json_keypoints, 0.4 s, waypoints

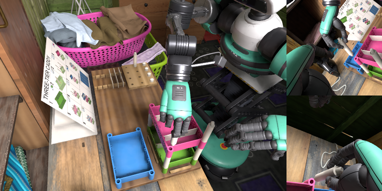R 622 221 305, 3 3 -100, 50 87 4, 11, tips 15 33 124, 24 59 125, 6 58 125, -10 43 55, -22 42 50. L 519 364 360, 17 -18 -97, -67 70 -25, 96, tips 15 12 123, 21 -106 124, 4 -106 125, -12 -107 122, -28 -104 102. Base. Camera 863 449 752, -34 -61 -72, -89 45 4
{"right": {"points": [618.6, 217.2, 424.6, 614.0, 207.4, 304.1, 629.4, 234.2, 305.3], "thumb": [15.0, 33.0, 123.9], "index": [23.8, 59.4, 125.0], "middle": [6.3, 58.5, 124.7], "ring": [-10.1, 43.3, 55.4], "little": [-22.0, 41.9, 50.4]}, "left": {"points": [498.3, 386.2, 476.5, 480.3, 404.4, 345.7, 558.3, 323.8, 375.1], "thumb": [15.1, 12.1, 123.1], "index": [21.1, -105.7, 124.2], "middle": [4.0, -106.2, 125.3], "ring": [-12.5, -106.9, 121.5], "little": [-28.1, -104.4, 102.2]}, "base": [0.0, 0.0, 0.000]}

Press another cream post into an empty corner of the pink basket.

{"right": {"points": [618.4, 217.8, 416.2, 616.1, 210.5, 296.0, 626.1, 227.8, 296.4], "thumb": [16.7, 46.9, 119.7], "index": [21.9, 50.0, 121.6], "middle": [6.1, 51.2, 121.3], "ring": [-10.2, 43.6, 55.3], "little": [-21.4, 41.4, 50.8]}, "left": {"points": [498.4, 386.0, 476.3, 480.3, 404.3, 345.5, 558.3, 323.6, 374.9]}, "base": [0.2, 0.0, 0.000]}
